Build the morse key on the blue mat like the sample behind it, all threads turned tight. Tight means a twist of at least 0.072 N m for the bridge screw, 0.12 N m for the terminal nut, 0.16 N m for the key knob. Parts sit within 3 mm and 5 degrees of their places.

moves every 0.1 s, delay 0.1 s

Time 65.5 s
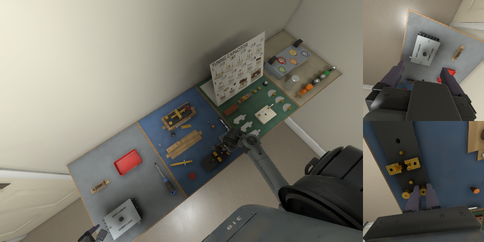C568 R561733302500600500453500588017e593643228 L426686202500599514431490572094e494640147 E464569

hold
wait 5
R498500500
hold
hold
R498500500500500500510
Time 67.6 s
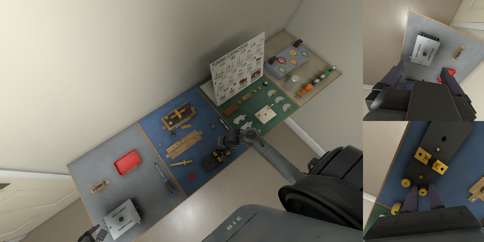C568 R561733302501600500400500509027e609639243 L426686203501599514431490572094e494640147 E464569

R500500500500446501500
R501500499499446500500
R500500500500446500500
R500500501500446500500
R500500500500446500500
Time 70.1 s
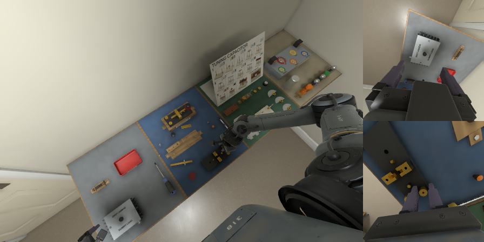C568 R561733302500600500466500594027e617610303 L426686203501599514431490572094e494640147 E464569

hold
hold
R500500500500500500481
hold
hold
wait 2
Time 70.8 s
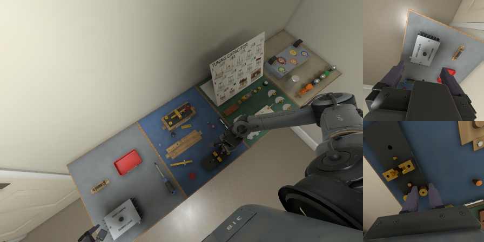C568 R561732302500600500461500592025e617610303 L426686203501599514431490572094e494640147 E464569

hold
hold
hold
R500500500500513500500
R500500500500535500500
R500500500500550500500
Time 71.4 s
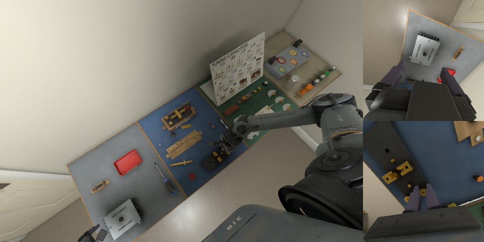C568 R561733302500600500476500597017e617610303 L426686203501599514431490572094e494640147 E464569

R500500500500554500500
R500500500500554500500
R500500499500555500500e506507487
R500500499500555500500
R499500499500554500500
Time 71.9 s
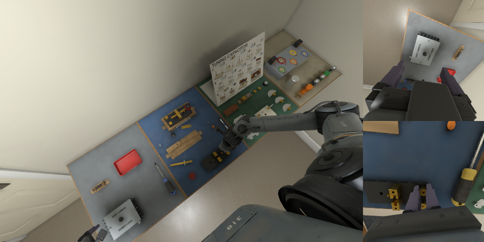C568 R561733302500600500571500570017e619613297 L426686203501599514431490572094e494640147 E464569

R499500499500554500500
R499500499500555500500
R499500499500555500500
R498500498500555500500
R498500498500555500500
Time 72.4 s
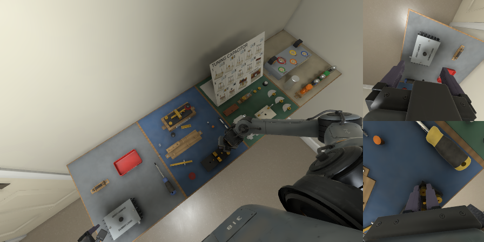C568 R561733302500600500596500474017e622617290 L426686203501599514431490572094e494640147 E464569

R498500499500554500500
R498500499500554500500
R497500499500555500500e501513476
R497500499500555501500
R497500499500554501500
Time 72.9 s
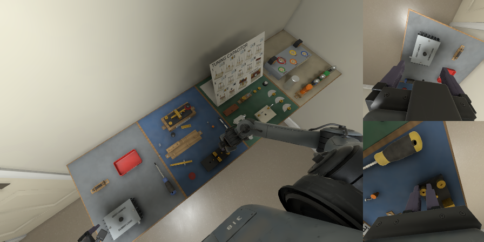C568 R561733302501600500525500403017e623622280 L426686203501599514431490572094e494640147 E464569

R497500499500554500500
R497500500500555501500
R497500500500555501500
R497500500500555500500
R498500500500555500500
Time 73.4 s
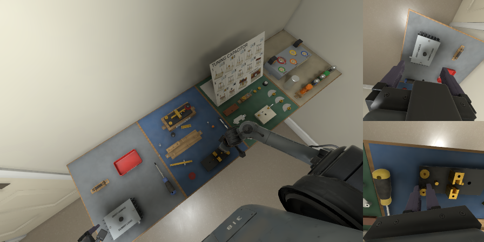C568 R561733302500600500429500430017e621630264 L426686202501599514431490572094e494640147 E464569

R498500501501554501500
R498500501501554500500
R498500501500555500500
R498500501500555500500
R499500501500555500500
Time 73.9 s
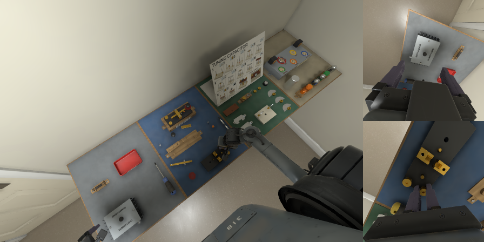C568 R561733302500600500404500526017e609639243 L426686203501599514431490572094e494640147 E464569

R499500501500554500500
R499500501501554500500
R499500500500542500500
R500500500500520500500
hold
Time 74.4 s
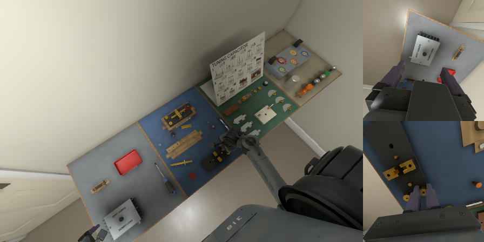C568 R561733302500600500461500592017e592643227 L426686203500599514431490572094e494640147 E464569

hold
R500500500500499500510
hold
hold
hold
R499500500500496500500
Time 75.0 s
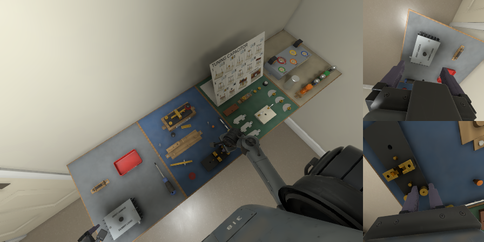C568 R561733302500600500461500592027e591643226 L426686203501599514431490572094e494640147 E464569

R499499500500477500500e515498511
R499499501500456500500
R501500501500447500500
R500500500500445501500e534491533
R500500499499445501500
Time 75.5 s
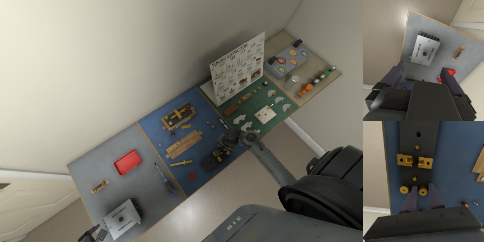C568 R560733302500600501413500549027e601642234 L426686203501599514431490572094e494640147 E464569

R501500500500446500500
R500500501500446500500
R500500500499446500500
R500500500499446500500
R500500500500446500500
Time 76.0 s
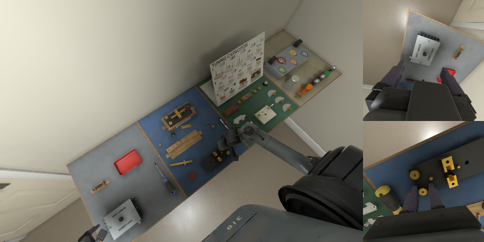C568 R561733302500600500414500449027e617634255 L426686203501599514431490572094e494640147 E464569

R500500500500446501500
R499500500500446501500
R499500500500446500500
R500500500500446500500
R500499500500446500500
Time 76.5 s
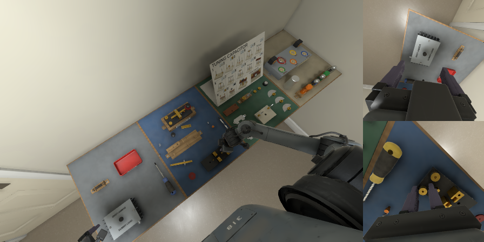C568 R561733302500600500501500400027e623625274 L426686203501599514431490572094e494640147 E464569

R500499500500445500500
R500500500500445500500
R500500500500446500500
R500500500500446500500
R500500500500445500500
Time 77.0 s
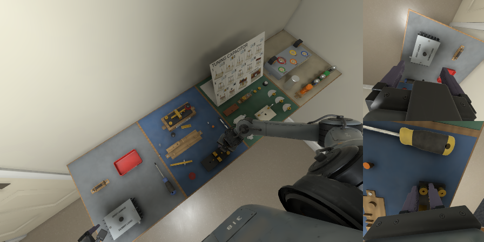C568 R561733302500600500587500451027e622619287 L426686203501599514431490572094e494640147 E464569

R500500500500445500500
R500500500500446500500
R500500500500446500500
R499500500500445500500
R500500500500445500500
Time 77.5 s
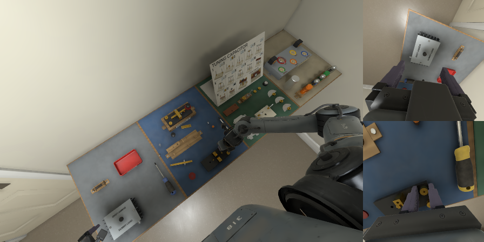C568 R561733302500600500586500551027e620614295 L426686203501599514431490572094e494640147 E464569

R500500500500445500500
R500500500500445500500
R500500500500446500500
R500500500500446500500
R500500500500449500500
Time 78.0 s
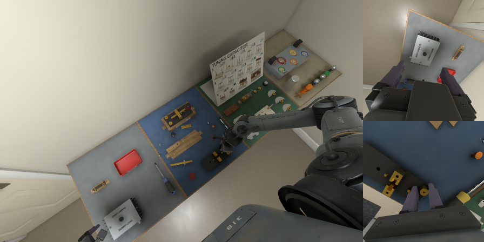C568 R561733302500600500499500600027e618611301 L426686203501599514431490572094e494640147 E464569

R500499500500469500500
R500499500500489500500
R500500500
hold
R499500500500501500481
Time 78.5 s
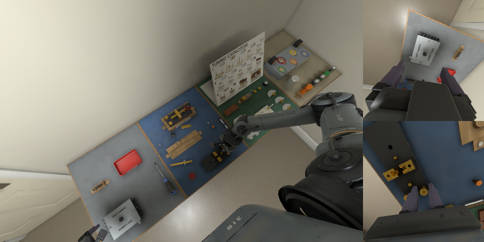C568 R561733302500600500461500592027e616610303 L426686203501599514431490572094e494640147 E464569

hold
hold
hold
hold
hold
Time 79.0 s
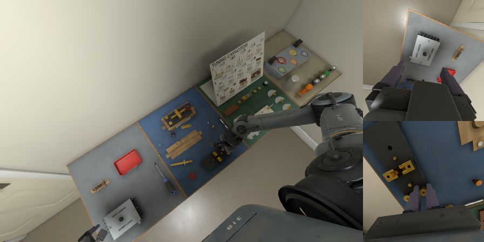C568 R561733302500600500462500592017e616610303 L426686203501599514431490572094e494640147 E464569

R500500500500503500500
R500500500500522500500
R500500500500543500500
R500500500500551500500
R500500499500552500500
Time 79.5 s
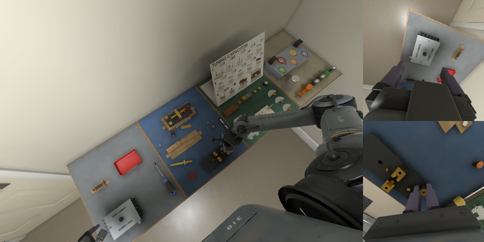C568 R561733302500600500504500600017e617611302 L426686203501599514431490572094e494640147 E464569

R500500499500552500500
R500500499500553500500
R500500498500553500500e506507487
R500500498500552500500
R499500498500552500500
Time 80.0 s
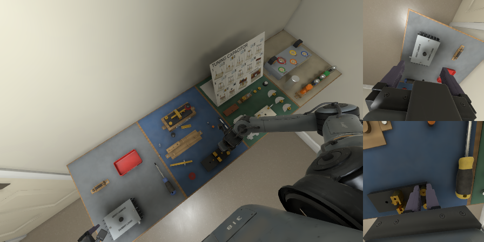C568 R561733302500600500587500550017e620614296 L426686203501599514431490572094e494640147 E464569

R499500498500553500500
R499500498500553500500
R498500498500552500500
R498500498500552501500
R497500498500553501500
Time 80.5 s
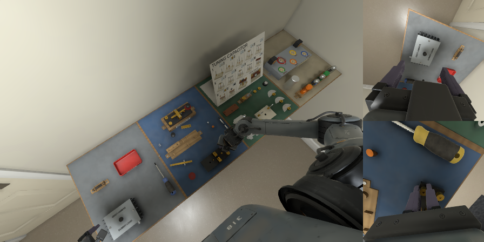C568 R561733302500600500589500454017e622617289 L426686203501599514431490572094e494640147 E464569

R497500498500553500500
R497500499500552501500
R497500499500552501500e501513475
R497500499500553501500
R497500499500553501500
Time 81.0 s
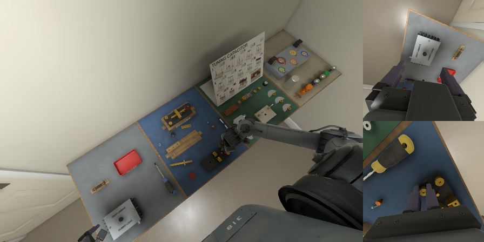C568 R561733302501600500508500400017e623623279 L426686203501599514431490572094e494640147 E464569

R497500500500552501500
R497500500500552501500
R497500500500553500500
R497500501501553500500
R498500501501552501500
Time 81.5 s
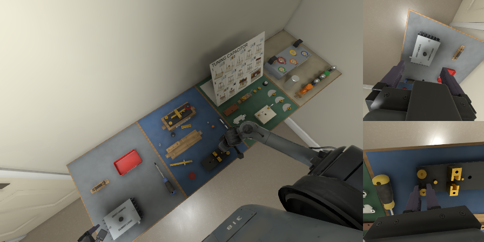C568 R561733301501600500420500440017e620631263 L426686203501599514431490572094e494640147 E464569

R498500501501552501500
R498500501500553500500
R499500501500553500500
R499500501501552500500
R499500501500552500500
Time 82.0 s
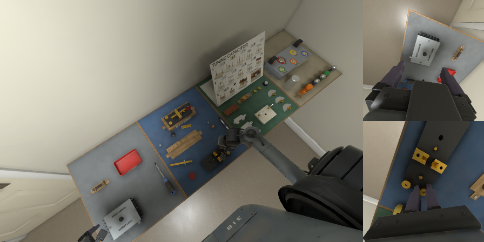C568 R561733301500600500406500535017e609639242 L426686203500599514431490572094e494640147 E464569

R500500501500553500500
R500500501501552500500
R500500501500548500500e473503479
R500500500500530500500
R500500500500512500500
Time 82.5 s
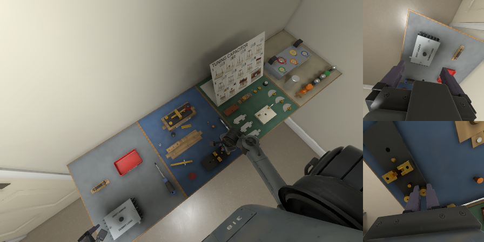C568 R561733302500600500471500596018e591643226 L426686203501599514431490572094e494640147 E464569

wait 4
R500500501
hold
hold
R500500501500501500510
R500500501500501500509
hold
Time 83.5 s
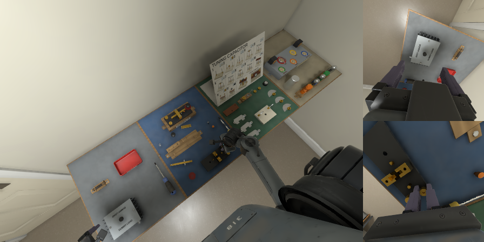C568 R561733302500600500476500597018e590644225 L426686202501599514431490572094e494640147 E464569

hold
hold
hold
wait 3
R497485500500494501500
R492472500500487501500
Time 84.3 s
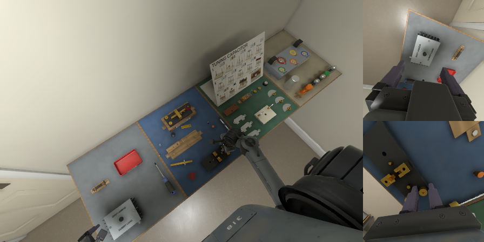C568 R561732302500600500475500597027e590644225 L426686203501599514431490572094e494640147 E464569

R483477500500472501500
R475488501499458501500
R473493502498452501500e499508524
R471495501498451501500e496508528
R471497500498451501500e491508528
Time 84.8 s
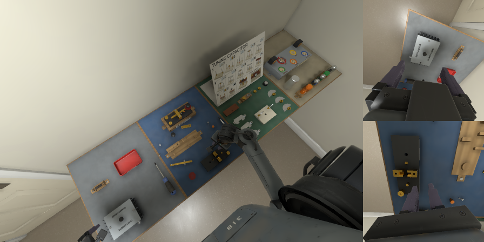C568 R549723302499600498420500560027e587645229 L426686203501599514431490572094e494640147 E464569

R471497500497451501500e486508528
R473496501497451500500e478507521
R472496502497451500500e472506511
R471498500497451500500e474505508
R472498500498451499500e481503511
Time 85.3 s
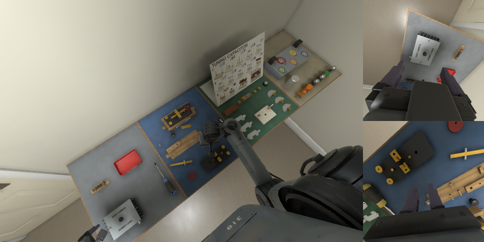C568 R533721303502600493405500470027e578649241 L426686203501599514431490572094e494640147 E464569

R473497502498451499500e486503516
R473497502498451499500e489501519
R473498502499451498500e493501522
R473500502500451498500e495500525
R472500502500451498500e495499528
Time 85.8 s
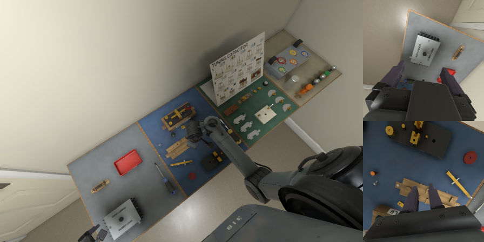C568 R518720304511599497469500405027e571650251 L426686203501599514431490572094e494640147 E464569

R472500503500451498500e496497530
R472500504500451498500e496495534
R472501503500452498500
R471502503501452499500
R471502503501453499500
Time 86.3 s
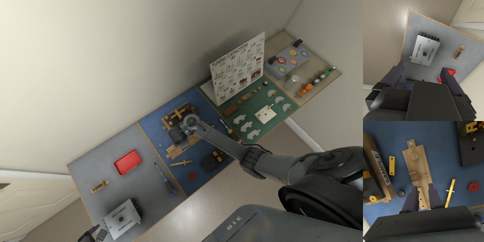C568 R502720305513599509559500419027e568648269 L426686203501599514431490572094e494640147 E464569

R473502503501454499500
R471503502501453499500
R471503502501454500500
R471503501501455500500
R472503500502455501500
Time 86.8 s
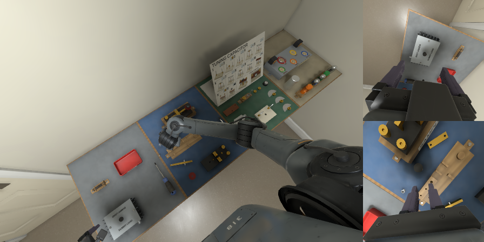C568 R487721307501598519600500495027e563638293 L426686203501599514431490572094e494640147 E464569

R471503500502455501500
R472503500501455501500
R472503500501456502500
R474504499501458502500
R477506499501462501500
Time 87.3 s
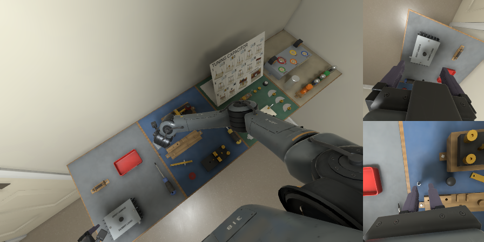C568 R471724308484597516569500572027e554627306 L426686203501599514431490572094e494640147 E464569

R483511499501473501500
R490515500500486501500
R497511499500494501500
hold
hold
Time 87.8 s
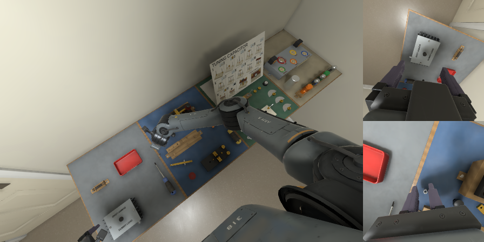C568 R465729307478597510540500592027e547624307 L426686202501599514431490572094e494640147 E464569

hold
hold
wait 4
R502508500
R503514501
R502515500
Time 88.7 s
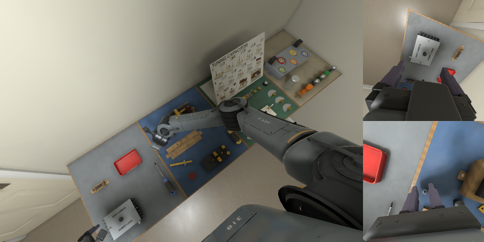C568 R466731307478597510540500592027e547625307 L426686203501599514431490572094e494640147 E464569

R500511500
R500506499
hold
hold
R500500501500500500473
hold
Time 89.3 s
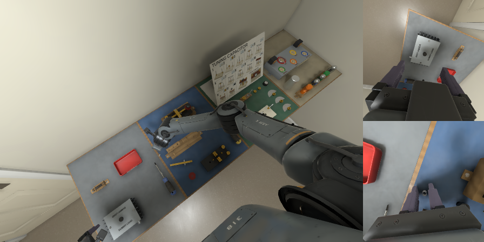C568 R466735307477597510540500592027e545626305 L426686203501599514431490572094e494640147 E464569

R500500500
hold
hold
hold
hold
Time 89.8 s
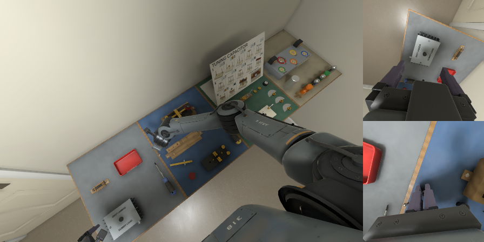C568 R466735307477597510540500592010e545626305 L426686203501599514431490572094e494640147 E464569

hold
R505488498499499499500
R513476496499496499500
R527477493500491500500
R541485488500487500500e544492517
R547489484500485500500
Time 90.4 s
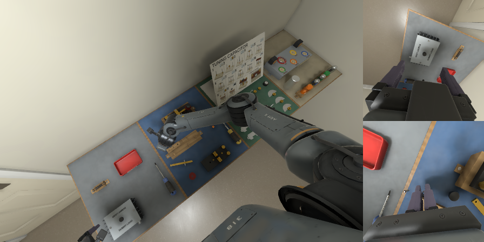C568 R474727305477597508531500595010e554623310 L426686203501599514431490572094e494641147 E464569

R547491484500485500500
R547492485499485500500
R548493485499484500500
R548495485500484500500
R547497485500485500500
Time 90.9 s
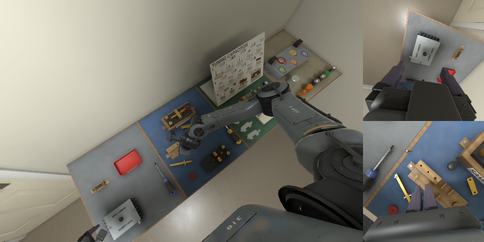C568 R501722296476597501502500600010e578616317 L426686203501599514431490572094e494640147 E464569

R547499484499485500500
R548501484499484500500
R548503485500484500500
R547505485500485500500
R545505486500486500500
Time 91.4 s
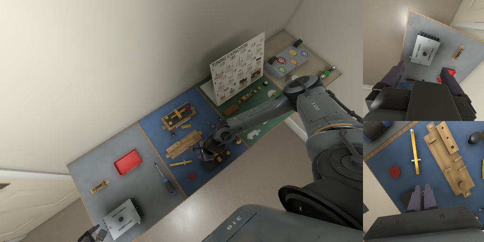C568 R527722287477597493472500596010e597608317 L426686203501599514431490572094e494640147 E464569

R541506487500487500500
R529510491500491500500
R516513495500495500500
R506509498
hold
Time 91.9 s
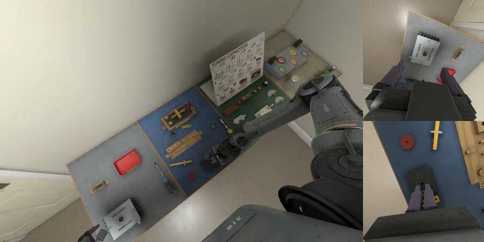C568 R543727282478597489456500590010e607605314 L426686203501599514431490572094e494640147 E464569

hold
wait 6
R500501501
R500503501
R500504501
R500504500
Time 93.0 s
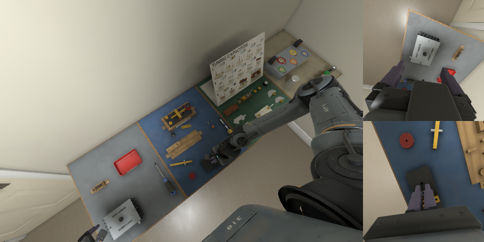C568 R543728283478597490456500590010e607605314 L426686203501599514431490572094e494640147 E464569

R500504499
R500504500
R500503500
hold
hold
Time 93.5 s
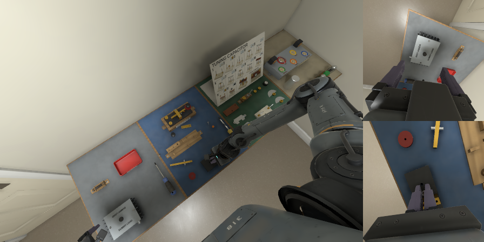C568 R543730282478597489456500590010e606607314 L426686203501599514431490572094e494640147 E464569

R500503500
R500505500
R500504500
hold
hold
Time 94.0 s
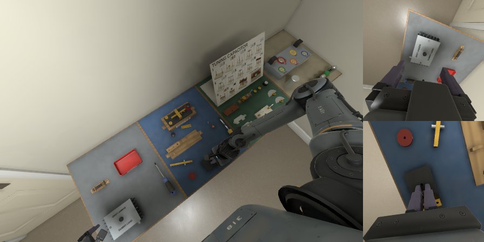C568 R543732282478597489456500590010e605608313 L426686203501599514431490572094e494640147 E464569

hold
R500500500500500500510
R500500500500500500506
hold
hold
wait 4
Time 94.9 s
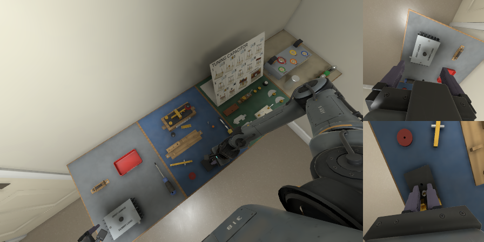C568 R543732282478597489456500590020e605608313 L426686203501599514431490572094e494640147 E464569

hold
hold
R499485503499502501500
R499472507499507503512
R501476517498517506500
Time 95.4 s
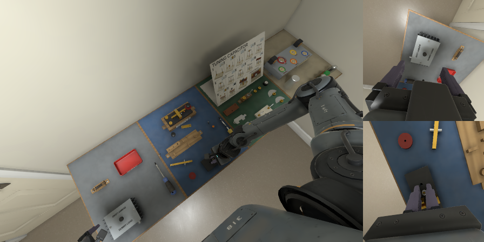C568 R543727283477597489459500591016e607606314 L426686202501599514431490572094e494640147 E464569

R501486525497525509500
R500492528497528511500
R499494529499528512500
R501496527500526511500
R501496525501524510500
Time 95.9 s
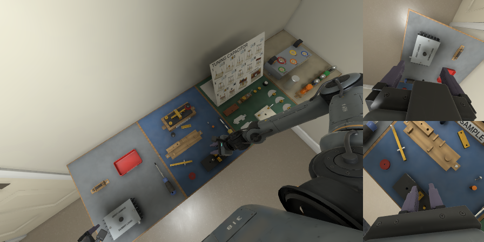C568 R543721297457590502505500600028e618598310 L426686203501599514431490572094e494640147 E464569

R501497525502523509500
R501498525503523509500
R501499525504523509500
R502499525505523508500e497511496
R503500526505523507500
